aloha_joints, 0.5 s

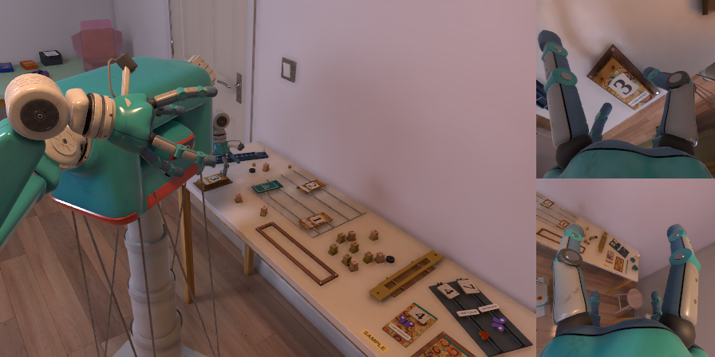R joints 33 72 23 122 -68 74 -80, 376 -285 620, 54 77 -34, 77 -61 -15, 126, tips 0 -73 123, 72 0 123, 0 72 123, -72 0 123. L joints -50 -2 49 127 38 -94 100, -52 498 67, 1 -1 -100, 88 -47 1, 66, tips 0 40 123, 92 0 113, 0 -40 123, -92 0 112. Torso joints 581. Base. Camera 728 -792 898, -35 79 -50, 90 43 5
[-0.881, -0.041, 0.864, 2.218, 0.671, -1.644, 1.741, 0.52, 0.000, 0.040, 0.123, 0.092, 0.000, 0.113, 0.000, -0.040, 0.123, -0.092, 0.000, 0.112, 0.583, 1.250, 0.410, 2.130, -1.185, 1.283, -1.394, 1.00, 0.000, -0.073, 0.123, 0.072, 0.000, 0.123, 0.000, 0.072, 0.123, -0.072, 0.000, 0.123, 0.581, 0.000, 0.000, 0.000]

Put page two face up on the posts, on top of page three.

[-0.597, 0.175, 0.822, 2.141, 0.590, -1.822, 1.958, 0.53, 0.000, 0.040, 0.123, 0.095, 0.000, 0.109, 0.000, -0.039, 0.123, -0.096, 0.000, 0.108, 0.582, 1.249, 0.410, 2.130, -1.185, 1.283, -1.394, 1.00, 0.000, -0.073, 0.123, 0.072, 0.000, 0.123, 0.000, 0.072, 0.123, -0.072, 0.000, 0.123, 0.581, 0.000, 0.000, 0.000]
